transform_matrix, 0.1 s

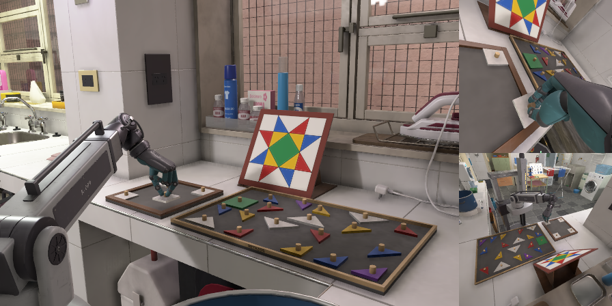R 593 52 931, 1 -1 -100, 36 -93 1, 5, tips 14 38 122, 24 58 122, 6 58 122, -8 30 70, -17 31 62. Base. Camera -388 -659 1307, 87 44 -21, 44 -90 -3
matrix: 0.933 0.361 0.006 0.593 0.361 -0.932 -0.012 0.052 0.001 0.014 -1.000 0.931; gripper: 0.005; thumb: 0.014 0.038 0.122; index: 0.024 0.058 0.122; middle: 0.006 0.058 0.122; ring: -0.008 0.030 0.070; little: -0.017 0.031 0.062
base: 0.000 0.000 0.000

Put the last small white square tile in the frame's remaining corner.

matrix: 0.932 0.363 0.003 0.595 0.363 -0.932 -0.005 0.068 0.001 0.006 -1.000 0.926; gripper: 0.000; thumb: 0.016 0.043 0.120; index: 0.023 0.054 0.121; middle: 0.006 0.056 0.122; ring: -0.008 0.030 0.069; little: -0.016 0.031 0.063
